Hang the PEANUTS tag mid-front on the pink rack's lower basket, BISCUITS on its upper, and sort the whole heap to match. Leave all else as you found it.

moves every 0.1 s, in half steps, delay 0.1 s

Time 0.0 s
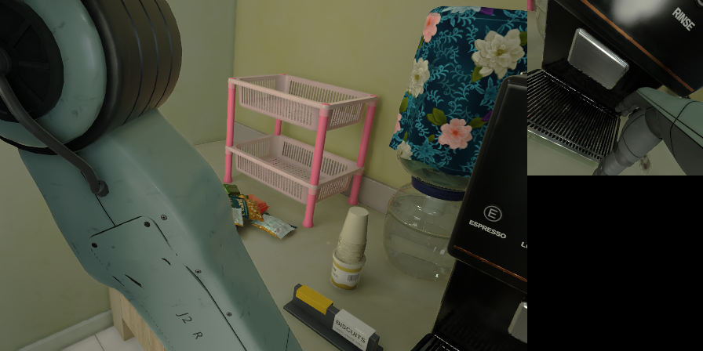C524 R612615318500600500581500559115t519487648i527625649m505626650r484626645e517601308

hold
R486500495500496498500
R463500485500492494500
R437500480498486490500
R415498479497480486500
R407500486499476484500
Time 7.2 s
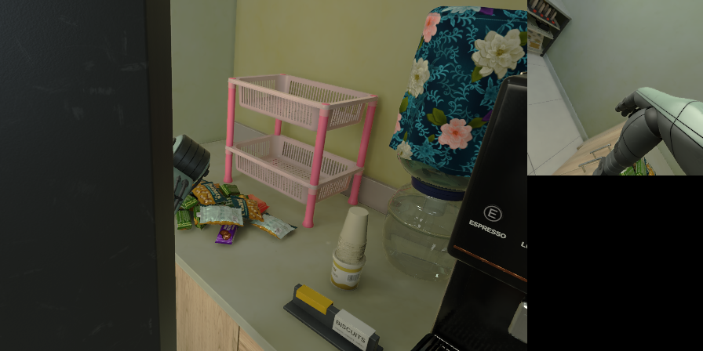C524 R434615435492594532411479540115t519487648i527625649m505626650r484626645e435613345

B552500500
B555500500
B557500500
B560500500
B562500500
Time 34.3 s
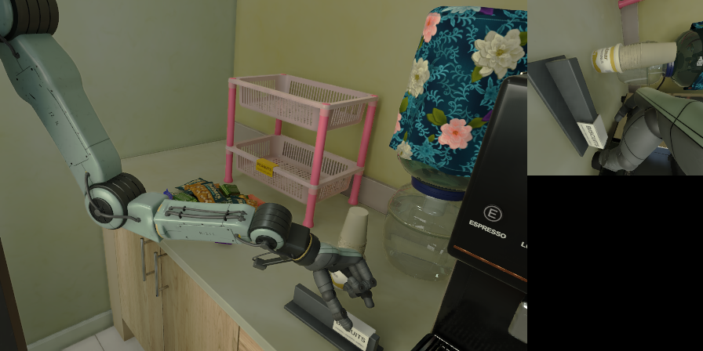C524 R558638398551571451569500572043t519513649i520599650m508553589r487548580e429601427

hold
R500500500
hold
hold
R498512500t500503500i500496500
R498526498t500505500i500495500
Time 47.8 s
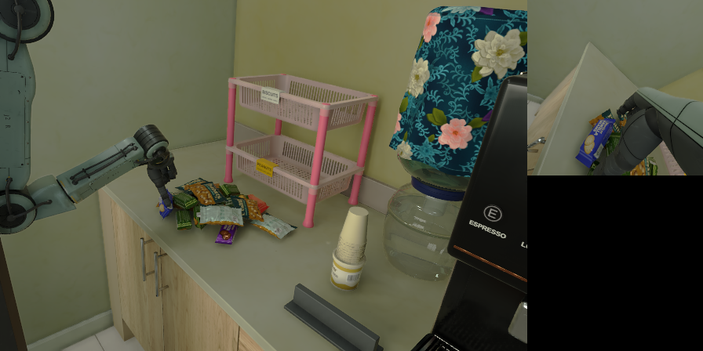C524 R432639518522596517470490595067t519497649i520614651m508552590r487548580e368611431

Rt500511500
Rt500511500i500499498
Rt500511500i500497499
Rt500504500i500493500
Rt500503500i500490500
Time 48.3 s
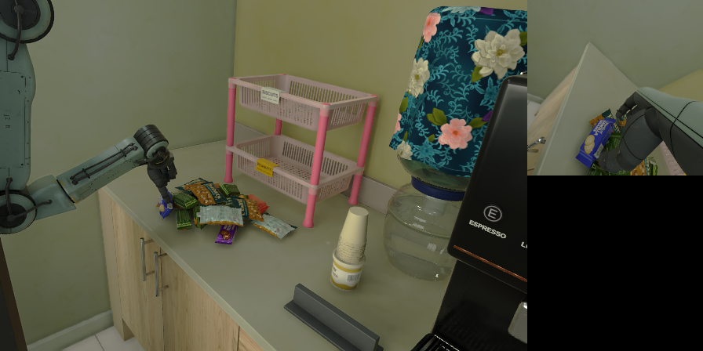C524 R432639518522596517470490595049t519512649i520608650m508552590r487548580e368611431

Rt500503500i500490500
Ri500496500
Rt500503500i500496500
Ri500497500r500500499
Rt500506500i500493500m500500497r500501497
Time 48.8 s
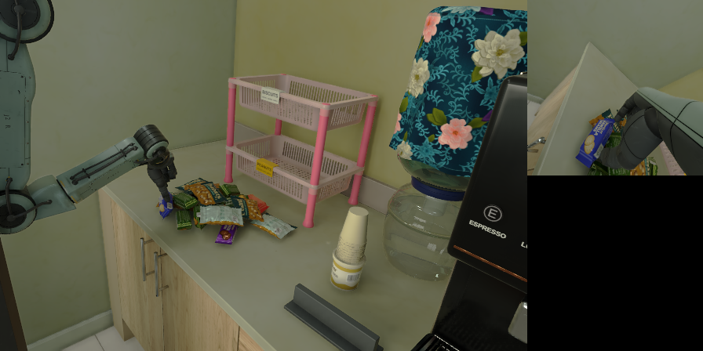C524 R432639518522596517470490595038t519517649i520596650m508552590r487548580e368611431

Rt500501500i500499500m499500500r500501500
Rt500499500m500500501r500500501
R500490500
R500470500
R500448500
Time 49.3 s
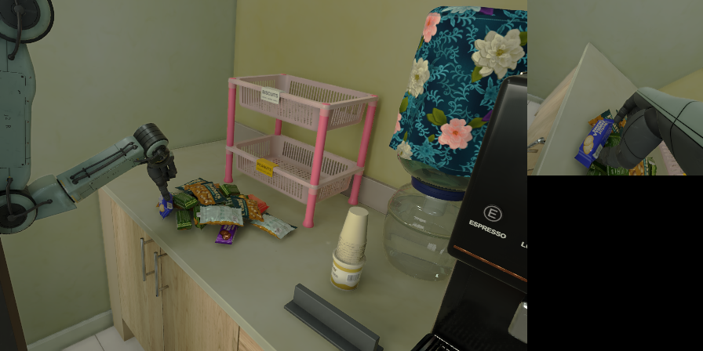C524 R432637518522596517470490595036t519518649i520594650m508552590r487548579e368611431

R500434500
R502434500
R502446500
R500464500
hold
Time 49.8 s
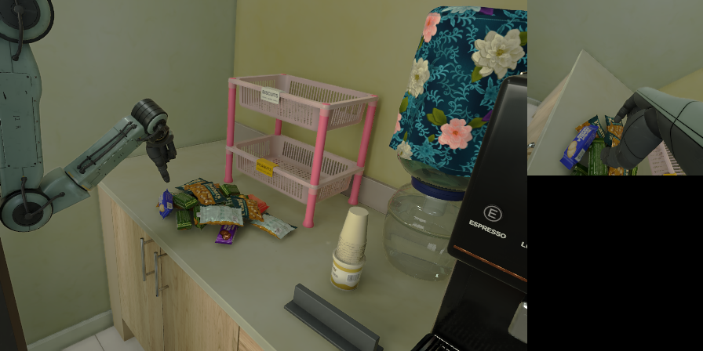C524 R432621518522596517470490595036t519518649i520594650m508552590r487548580e374613436

R500498500
hold
R500500500
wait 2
R500512500500500504500t500496500i500503500
R502526500500500508500t500493500i500507500
R502530500502502508500t500490500i500510500
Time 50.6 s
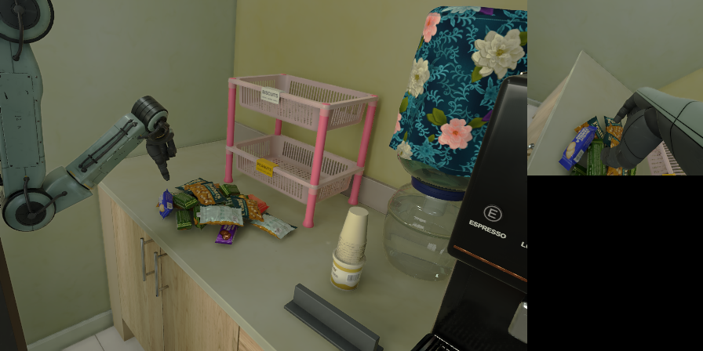C524 R432622518521596517470490595037t519517649i520595650m508552590r487548580e375613436

R502530500502502508500t500489500i500511500
R502530500500500508500t501489500i500511500
R502530502500500508500t500489500i500510500
R502530502502502508500t500489500i500510500
R502530500502502508500t500489500i500510499
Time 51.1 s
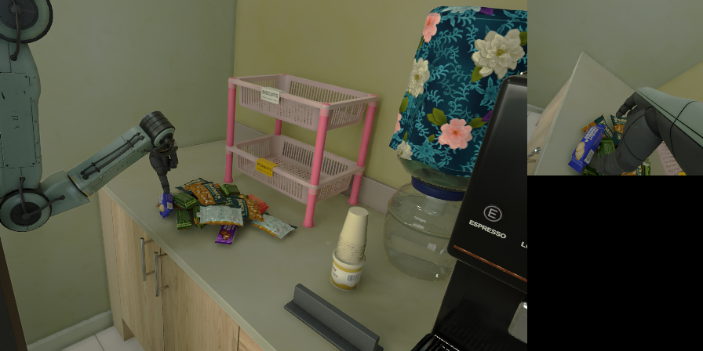C524 R432630518513598518472486595062t520501649i520612650m508552590r487548580e373613436

R500530498500500508500t500490499i500509498
R500530498500500508500
R502530500500500508500
R502526502500500506500
R500516500
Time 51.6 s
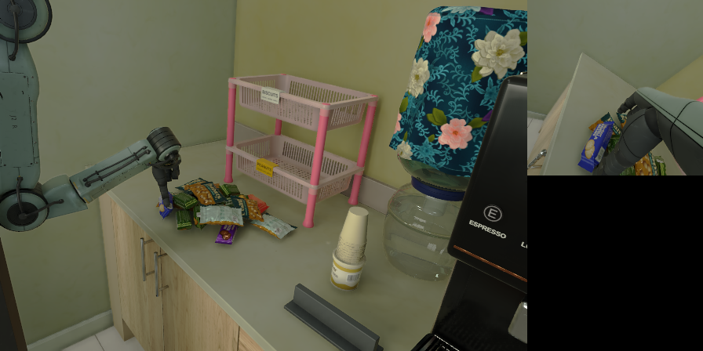C524 R432639518505598519474483595082t519488648i519625648m508552590r487548580e373612436

hold
hold
hold
R500500500500500502500
R502504502
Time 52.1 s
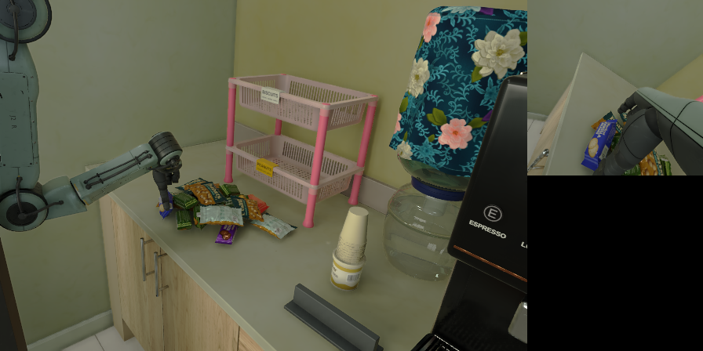C524 R432641518504598519474483595082t519487647i519625648m508552590r487548580e372612436

R502530502
R500554500
R498552498
R498534498
R500516500
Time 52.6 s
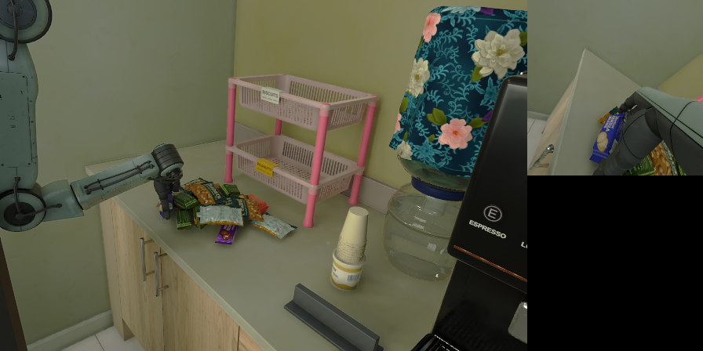C524 R432651518503598519474483595082t519487647i519625648m508552590r487548580e371612435

hold
hold
R500500500
hold
Rt500502501i500497501
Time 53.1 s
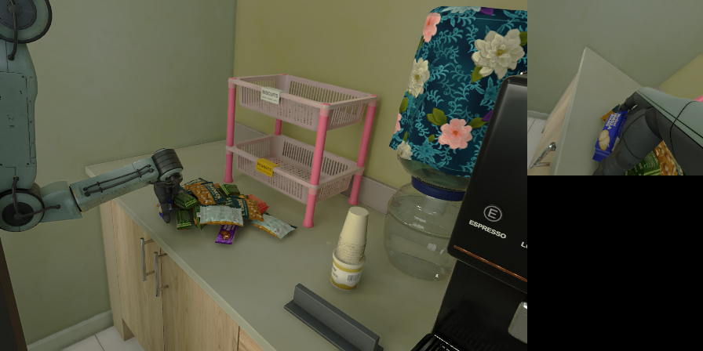C524 R432652518503598519474483595082t519487647i519625648m508552590r487548580e371612435

Rt500509501i500491501
Rt500512501i500488501
Rt501511501i500488501
Ri500489501
Rt500497500i500495501
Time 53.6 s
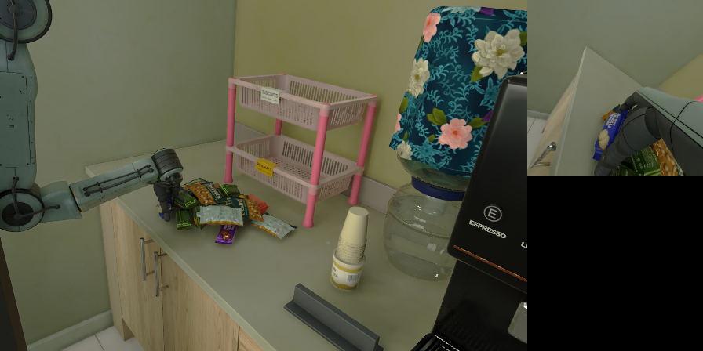C524 R432652518503598519474483595069t519495649i519615649m508552590r487548580e371612435

Rt499499500i500492501m500500498r500500499
Rt500507501i501489500m500499496r500500496
Rt501511501i501488500
R500488500m500500496r500500496
R500468500t500509500i500491500m500500496r500500497
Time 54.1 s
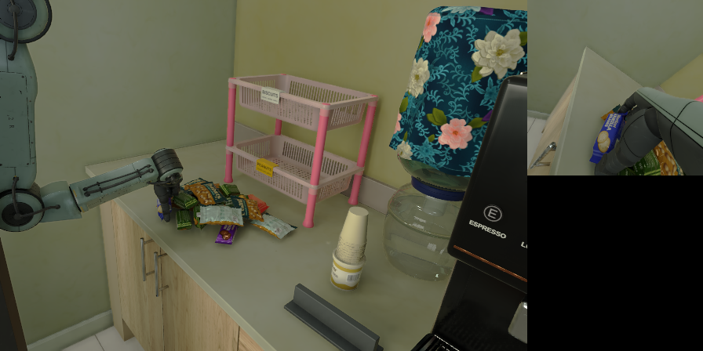C524 R432652518503598519474483595061t519498650i520604650m508552586r487549576e371612435

R500446500t500509500i500491500m500500496r500500497
R500432500t500510500i500491500m500500496r500501497
R500434500500500500500t500510501i501490500m500500496r500501497
R500446500t500510501i501490500m500500496r500501497
R500466500t500510500i501490499m500501497r500501497
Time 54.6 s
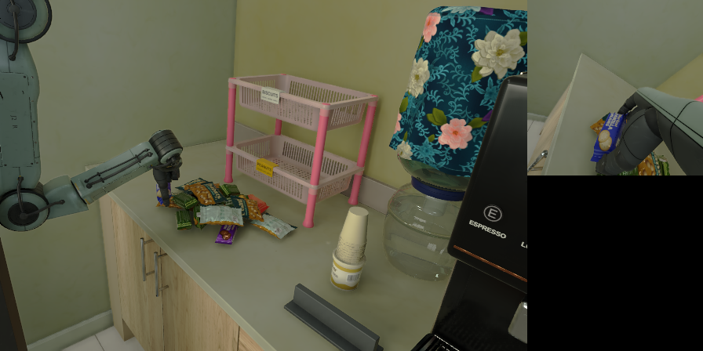C524 R432638518504598519474483595054t520502649i520600650m508552580r487549571e373613436

Rm500501498
Rt500510500i500491500m500502498r500501498
Rt500511500i500490500r500501499
Rt500511500
Rt500511500i501489499
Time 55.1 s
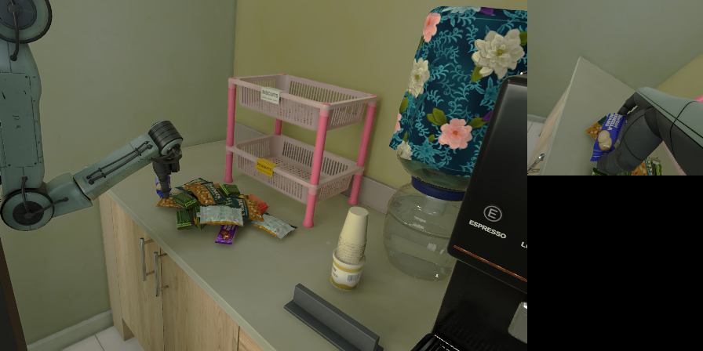C524 R432633518504598519474483595050t519506649i520596650m508554576r487551568e375613437

Rt500511500
Rt501511500i501489499
Rt501512500
hold
Ri501489499
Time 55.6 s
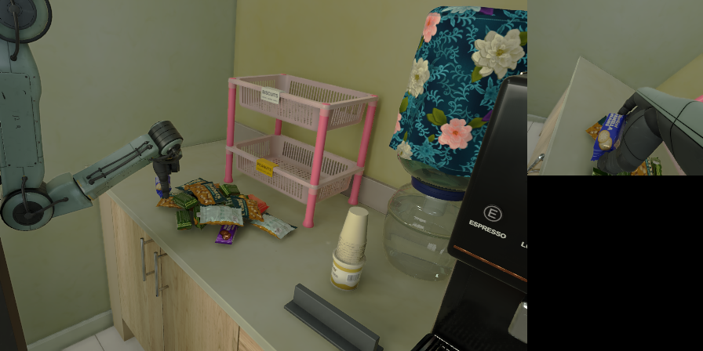C524 R432633518503598519474483595048t520507649i520594650m508554576r487551568e375613437

hold
R510488500502504500500
R528468501504510500500
R546448500504516500500
R560432500506522500500t500512500
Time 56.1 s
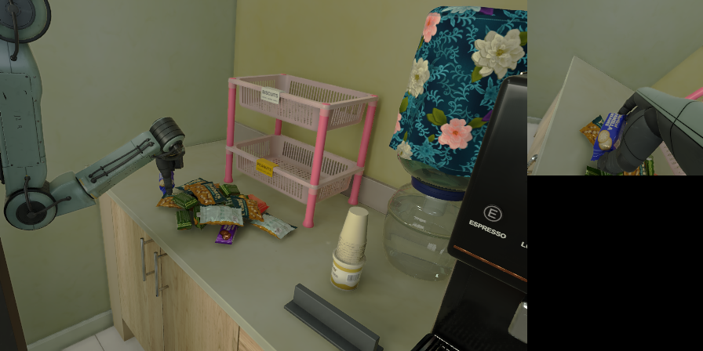C524 R436629518505598521479481596048t520507649i520594649m508554576r487551568e376613438

R568424499508526498500
R570422499508528498500
R568422499508526498500
R568422499508526498500
R570422499506526498500
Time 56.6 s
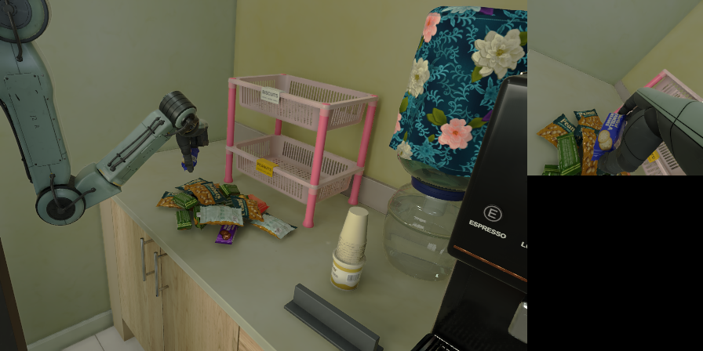C524 R456607518511596526503474596047t519508649i520594649m508554576r487551568e390613445

R568422499506526496500
R568422497506528496500
R566420497506528496500
R564418497506528494500
R566420497506528494500
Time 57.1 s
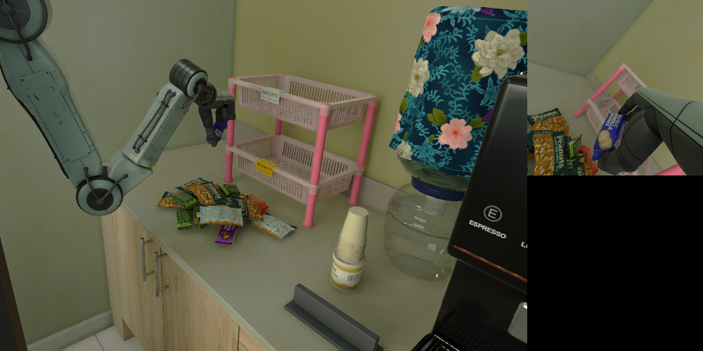C524 R475585518521594527527468591047t519508649i520594649m508554576r487551568e409609453

R566420497506528496500
R564420495504526496500
R562418496502526494500
R564418497504528494500
R566422501502528494500
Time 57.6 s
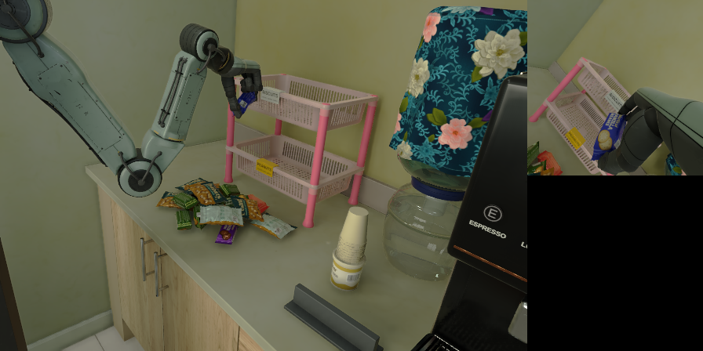C524 R494562517532592524548462579047t519508649i520594649m508554576r487551568e430600461

R570426507500526496500
R577434517498522498500
R585444527496518500500
R590458539494514502500
R590472549492510504500
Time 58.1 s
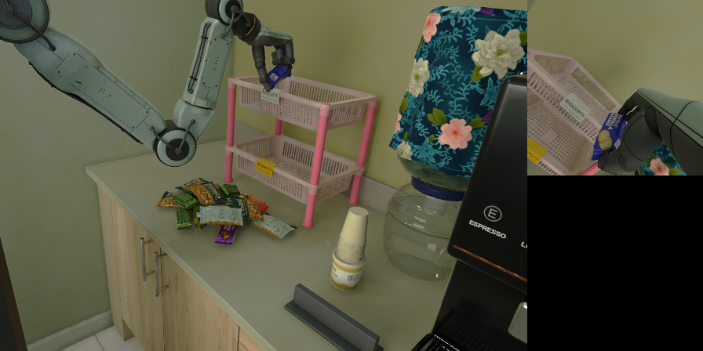C524 R516544521536592516564463568047t519508649i520594649m508554576r487551568e449583473

R588484555490506506500
R584494557490502506500
R578500557490500506500
R572500553490500506500
R568500549492500506500
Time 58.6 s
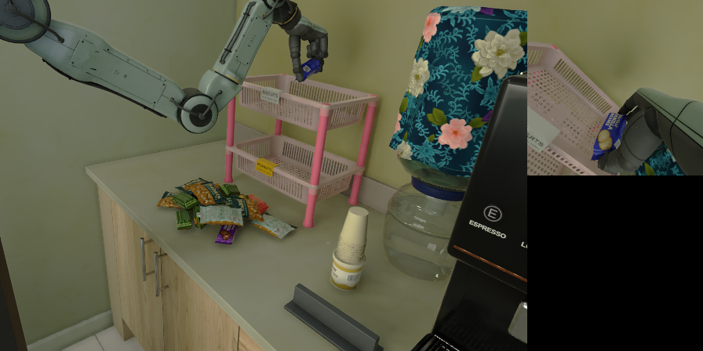C524 R541540536528596504570477568047t519508649i520594649m508554576r487551568e462560485

R564504546492500506500
R558506544494500504500
R556506542494498504500
R552514538494498504500i501489499
R547528534496500504500
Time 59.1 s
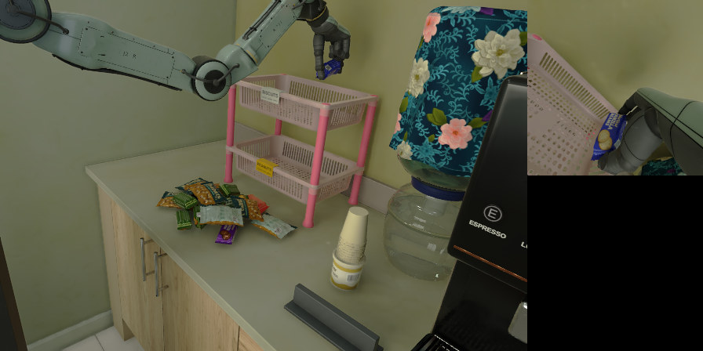C524 R556541547521598497571487569047t519508649i520593649m508554576r487551568e467545490

R545540532496500504500
R537556529496498502500t501512500
R525576523
R515588515
R506592510
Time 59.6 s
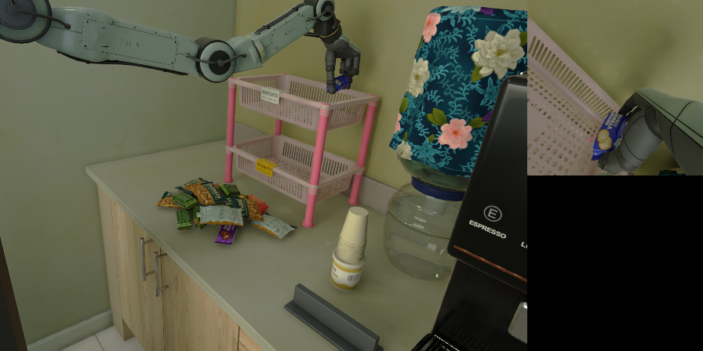C524 R565555554518598494571492570045t519509649i520592649m508554576r487551568e469534493

R502584506t501511500
R502572504500500500500i501490499
R502546502
R500518500t501511499
Ri501490499
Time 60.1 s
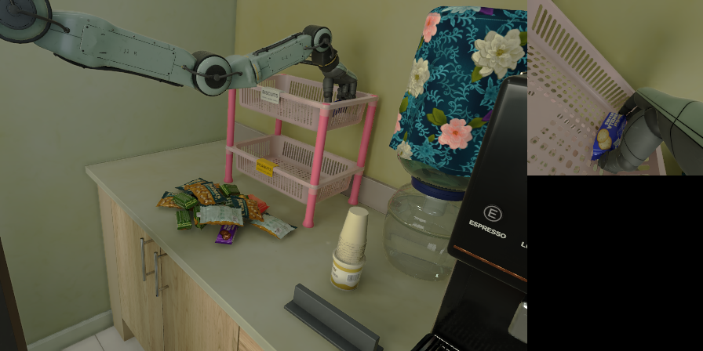C524 R567573555518598494571492570044t520510649i520591649m508554576r487551568e467542492

Rt500511499
Rt500511500i501489499
Rt500511500i501489499
hold
Rt501511500
Rt501508500i501493500
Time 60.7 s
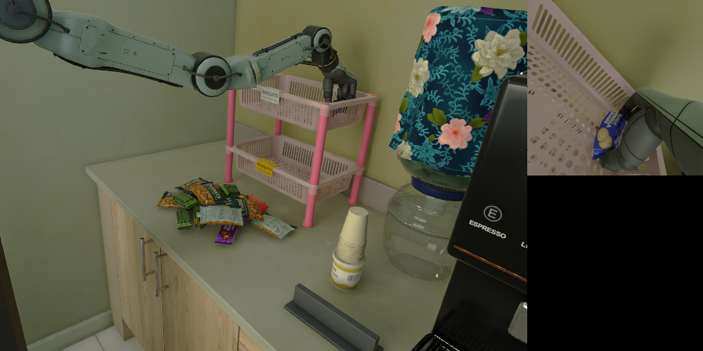C524 R567573555518598494571491570039t519513648i520588649m508554576r487551568e467542492

R500500500t501505500i500496500m500500501
R500502500t500494502i499511503m500499505r500499504
R500502500t500480500i499525501m500498509r500497508
Rt500479499i500528499m500500508r500499507
Rt500481497i501527495m500500508r500499507
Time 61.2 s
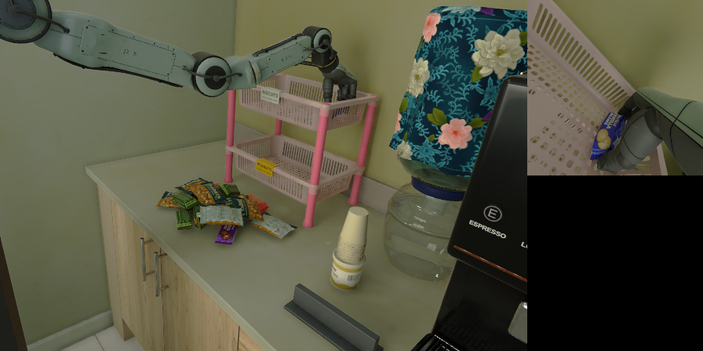C524 R567574555518598494571491570055t519503650i519602652m508553581r487550572e467542492

Rt500491498i501514496m500500506r500499505
Rt500498499i500504498
hold
Ri500502499
hold
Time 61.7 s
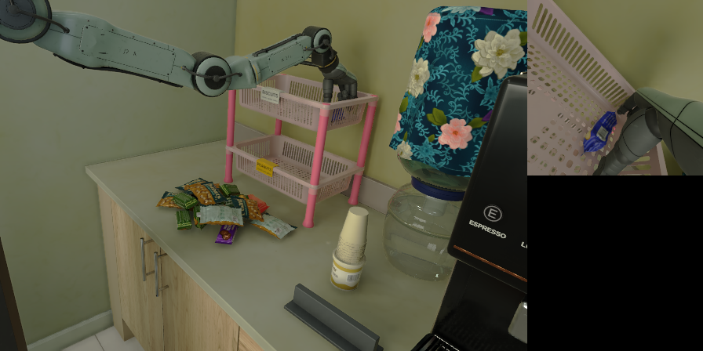C524 R567574555518598494571491570081t519486647i520621650m508553590r487548579e467542492

R498488500
R496462498
R496434496
R496412494
R488400490
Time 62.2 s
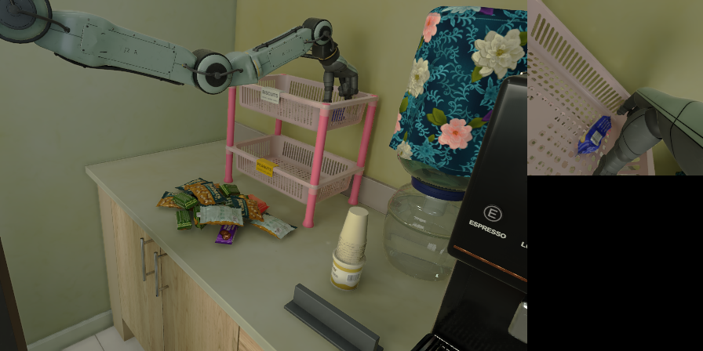C524 R566566555518598494571491570080t520487647i520620650m508553590r487548579e468540492

R475402483502500498500
R465420475504500496500
R457450470506500496500
R453474466506500496500
R451484464504500496500
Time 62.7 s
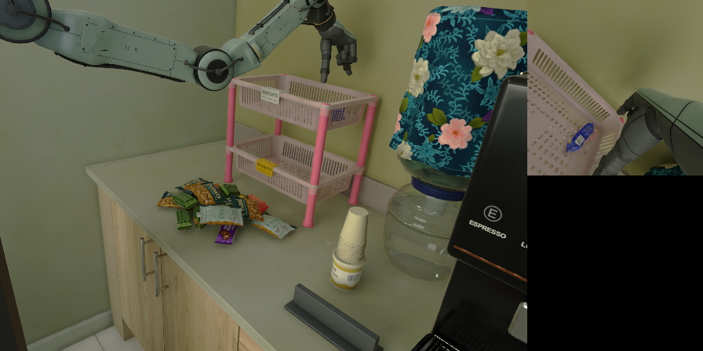C524 R557542549522598498570485569080t520487647i520620650m508553590r487548579e467544491

R446492460506500494500
R440500456506500494500
R434504453506500494500
R430502451508500494500t501499500
R428504449508500494500
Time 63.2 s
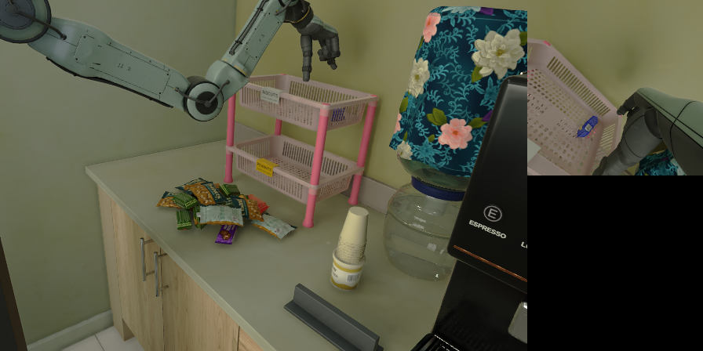C524 R543540538529596504569476568079t520488647i520620650m508553590r487548579e462559486

R422508445508498494500t500499500
R414514443508496494500t499500500
R412522445506492494500
R410532451502486496500
R412546461500478500500
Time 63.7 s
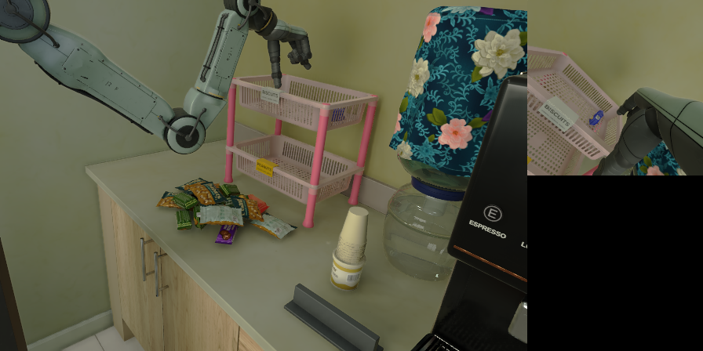C524 R521543524537592513564465568080t520487647i520620650m508553590r487548579e452578477

R417556469498474500500
R425566479494470502500
R431570487490466504500
R440572494488466504500
R448574500488466502500
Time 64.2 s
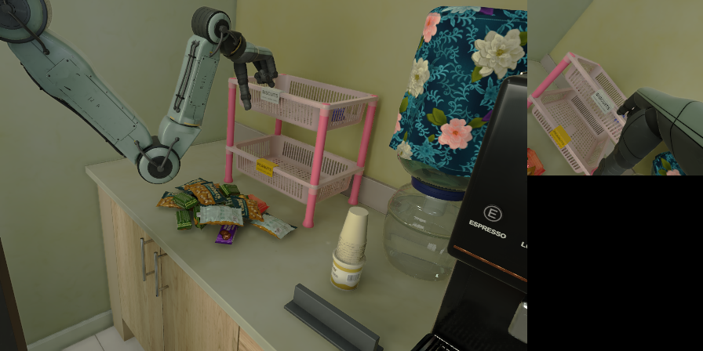C524 R499558516534592519544466583080t519487647i520620650m508553590r487548579e439593465

R450572504488466502500
R452570504488466502500
R452570504488466500500
R452568504488466498500
R452568504488466498500
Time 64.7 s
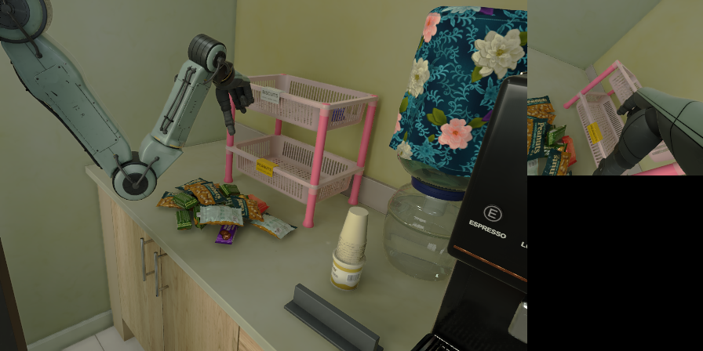C524 R485578517528594518515477596080t519487647i520620650m508553590r487548579e426602459

R454568504488466498500
R454568504490466498500
R452566504490466496500
R452566502490468494500
R452566504490468494500
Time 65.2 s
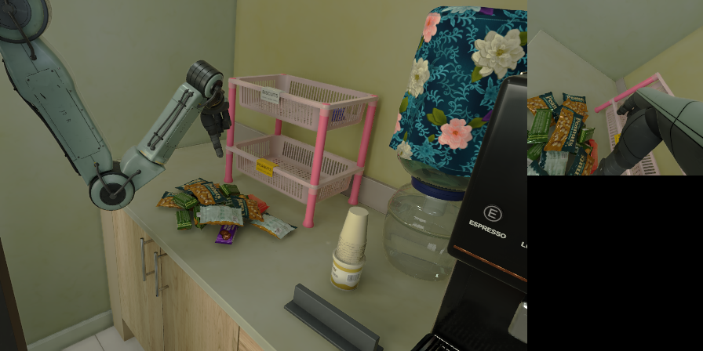C524 R471597518526595516482488598080t519487647i520620650m508553590r487548579e414608456

R452566504490466494500
R452568504492466494500
R454568502492468494500
R454564502492468492500
R452564502492466492500
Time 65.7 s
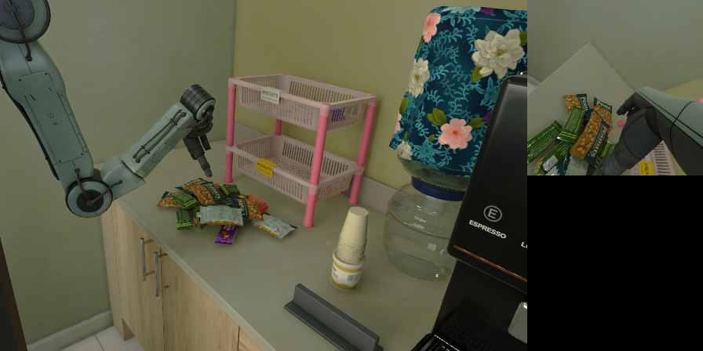C524 R458616519527595516451499587080t519487647i520620650m508553590r487548579e401611452

R454564502494468492500
R462554503496474492500
R472540501496480494500
R484522501498488498500
R494506500500496500500
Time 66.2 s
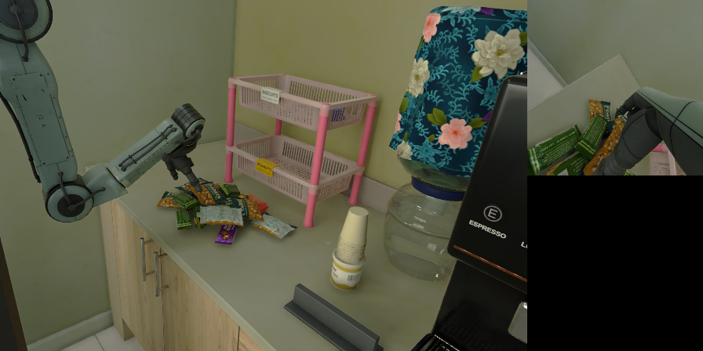C524 R447632519530594518429509570080t519487647i520620650m508553590r487548579e391613448

hold
hold
hold
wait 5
R500516500
R500528500
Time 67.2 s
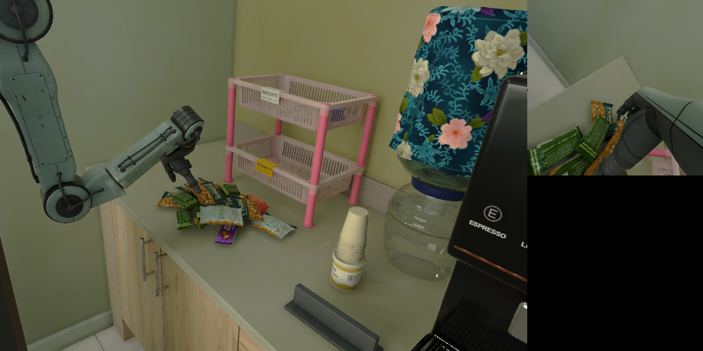C524 R446633519529594519429508570080t519487647i520620650m508553590r487548579e391613448

R500520500
hold
hold
hold
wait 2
R500530500
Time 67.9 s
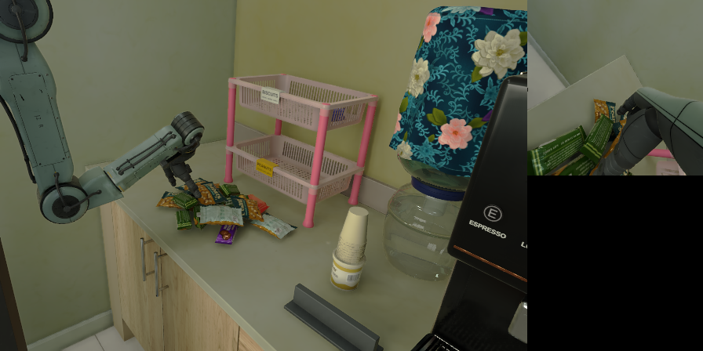C524 R446636519529594519429508570080t519487647i520620650m508553590r487548579e390613447

R500558500
R500554500
R498536500
R500516500
hold
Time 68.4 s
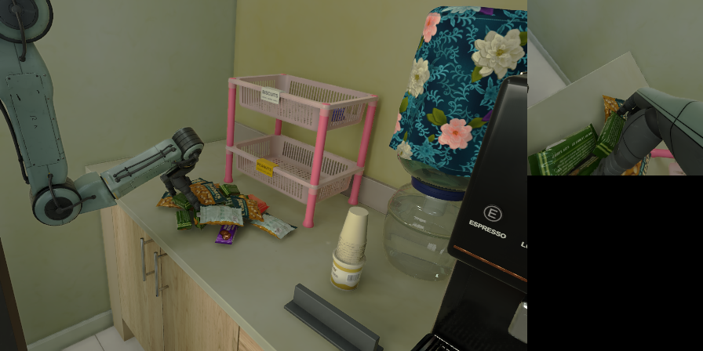C524 R446648519529594518429508570080t519487647i520620650m508553590r487548579e387613445

hold
hold
hold
hold
Rt500507502i499500500
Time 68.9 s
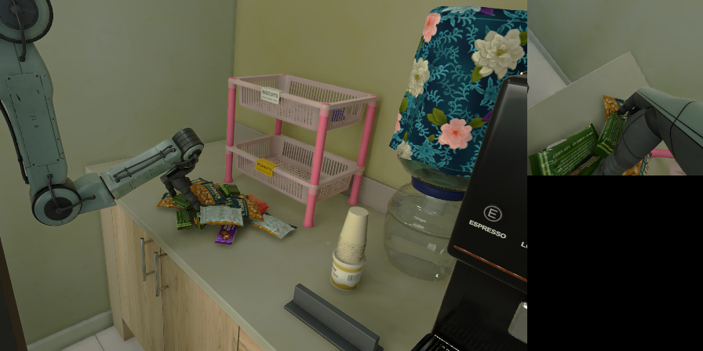C524 R446647519529594519429509570080t519487647i520620650m508553590r487548579e386613445

Rt500510502i499497500
Rt500512501i500494500
Rt500512500i500491500
Rt500510500i500490500
Rt500511500i500489500
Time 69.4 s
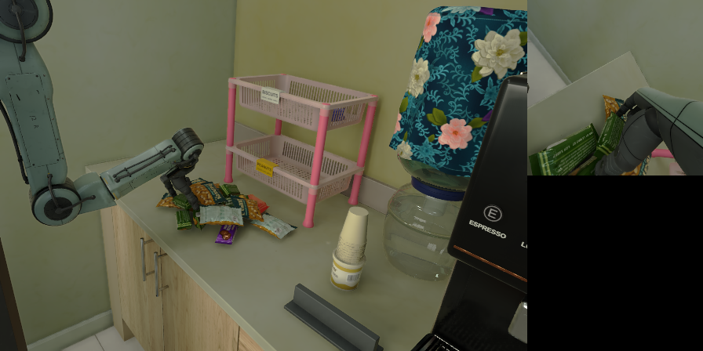C524 R446647519529594519429509570064t519499649i519612650m508553590r487548579e386613445

Rt500513500i500489500
Rt500501500i500489500
Rt500505500i500497500m500500499
Rt500510501i501493501m500500497r500501497
R500498500t500515501i501490501m500499496r500500496
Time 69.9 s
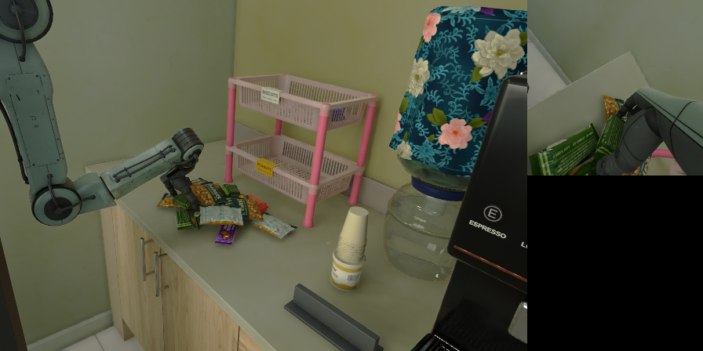C524 R446647519529594519429509570058t519502648i519606650m508553589r487548579e386613445

R500480500i501489500m500500496
R500460500m500500496r500500497
R500440500t501510500m500500496r500500497
R500430500t501511500i501490500m500500496r500500497
R500438500m500500496r500501497
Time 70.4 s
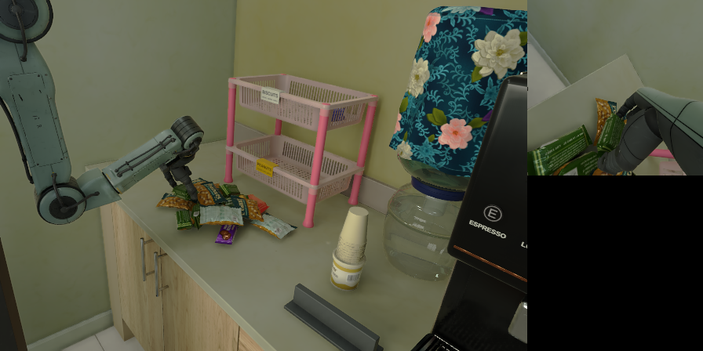C524 R446635519530594519429509570051t520508649i520603650m508552582r487548573e390613447

R500454500t500511500m500500496r500501497
R500476500i500489500m500500497r500501497
Rm500501497r500501497
hold
Rt501510500m500501498r500502498
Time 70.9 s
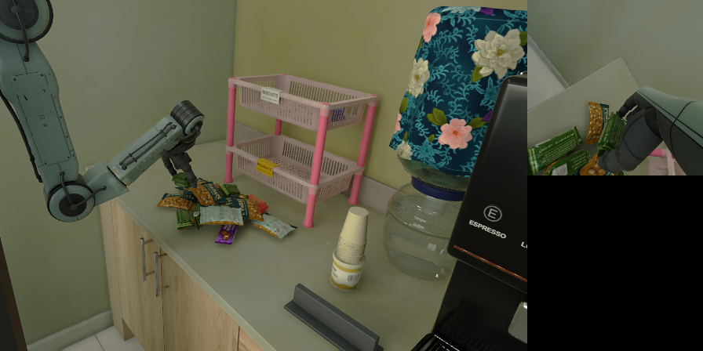C524 R446629519529594519429508570049t519510649i519602650m508553576r487550568e392613449

Ri501490500
hold
Rt500510500i501489500
hold
hold
